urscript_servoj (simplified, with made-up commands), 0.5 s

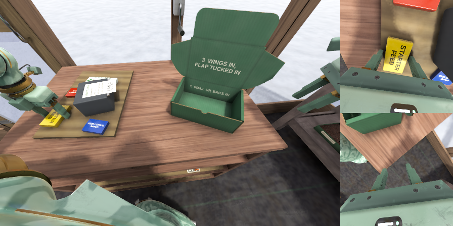R joints 126 49 -97 86 145 -106 -21, 608 -259 118, 0 25 -97, 100 2 0, 50. L joints 129 117 -100 125 131 -127 71, 316 523 27, -1 1 -100, 32 -95 -1, 70. Torso joints 131. Base. Camera 239 28 371, 56 22 -80, 37 -93 0
right: servoj([2.1956, 0.8566, -1.6878, 1.4925, 2.5339, -1.8467, -0.3642])
right: rq_move(138)
left: servoj([2.2551, 2.0478, -1.7436, 2.1802, 2.2909, -2.2080, 1.2426])
left: rq_move(92)
set_torso([0.131])
set_base([0.000, 0.000, 0.0000])

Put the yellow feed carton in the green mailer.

left: servoj([2.2550, 2.0501, -1.7441, 2.1839, 2.2854, -2.2034, 1.2407])
left: rq_move(117)
set_base([0.000, 0.000, -0.0001])
